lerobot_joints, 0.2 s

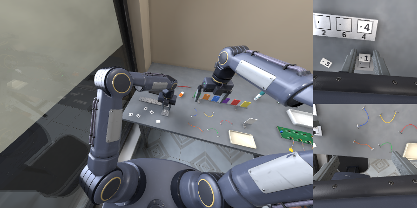R joints -5 12 8 91 -21 83 17, 428 -221 1021, 0 0 -100, 0 -100 0, 110. L joints -25 52 5 80 -25 61 33, 501 -18 829, 0 0 -100, -17 -98 0, 33. Torso joints 421. Camera 48 6 1429, 62 6 -78, 10 -100 0
{"right_j1.pos": -5.2, "right_j2.pos": 11.8, "right_j3.pos": 7.9, "right_j4.pos": 90.8, "right_j5.pos": -21.3, "right_j6.pos": 82.7, "right_j7.pos": 16.7, "right_grip.pos": 100, "left_j1.pos": -24.8, "left_j2.pos": 51.9, "left_j3.pos": 5.2, "left_j4.pos": 80.1, "left_j5.pos": -25.1, "left_j6.pos": 60.6, "left_j7.pos": 33.2, "left_grip.pos": 30, "t1.pos": 420.9}

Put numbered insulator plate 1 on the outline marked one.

{"right_j1.pos": -5.2, "right_j2.pos": 11.9, "right_j3.pos": 7.9, "right_j4.pos": 90.7, "right_j5.pos": -21.3, "right_j6.pos": 82.7, "right_j7.pos": 16.7, "right_grip.pos": 100, "left_j1.pos": -24.8, "left_j2.pos": 52.3, "left_j3.pos": 5.2, "left_j4.pos": 80.2, "left_j5.pos": -25.2, "left_j6.pos": 60.3, "left_j7.pos": 32.8, "left_grip.pos": 30, "t1.pos": 420.9}
